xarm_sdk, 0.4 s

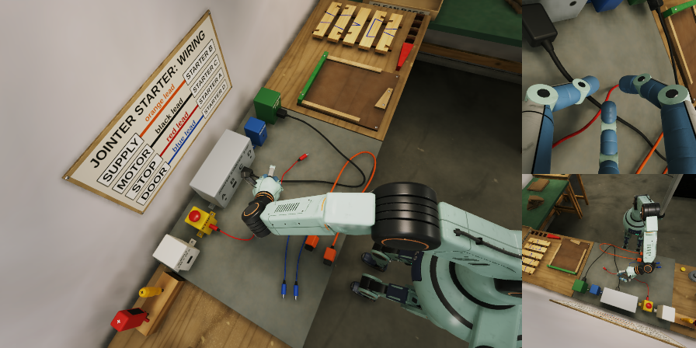R 634 -9 110, 29 -73 -62, -81 -54 25, 25, tips 0 -21 147, 18 10 147, -18 10 146. Base. Camera 416 275 908, 29 -31 -91, -87 -48 -11
arm.set_servo_cartesian([633.8, -9.5, 110.0, 157.8, -48.4, -39.5])
arm.set_gripper_position(150)
arm.move_thumb(0.0, -20.6, 146.6)
arm.move_index(18.2, 10.2, 146.5)
arm.move_middle(-17.7, 9.8, 146.3)
base.move(0.0, 0.0, 0.0)

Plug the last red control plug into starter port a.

arm.set_servo_cartesian([623.4, -64.6, 107.6, 158.0, -43.2, -56.7])
arm.set_gripper_position(151)
arm.move_thumb(0.0, -20.8, 146.7)
arm.move_index(17.8, 10.1, 145.9)
arm.move_middle(-17.6, 9.2, 146.4)
base.move(0.2, 0.0, 0.0)
